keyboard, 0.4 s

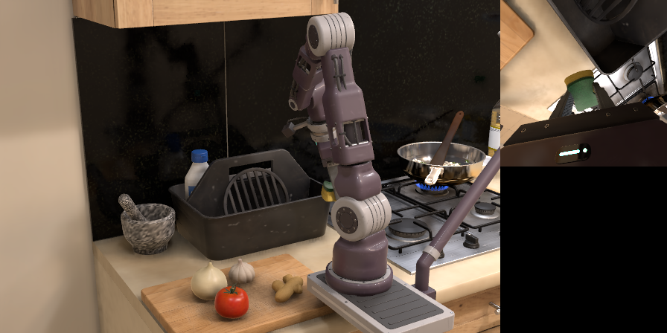R 198 547 1536, 24 95 22, -5 -21 98, 45. Camera 1602, 0 31 95, 100 2 0

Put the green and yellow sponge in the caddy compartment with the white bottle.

> a5 r29 w85 i5 e13 j8 x1
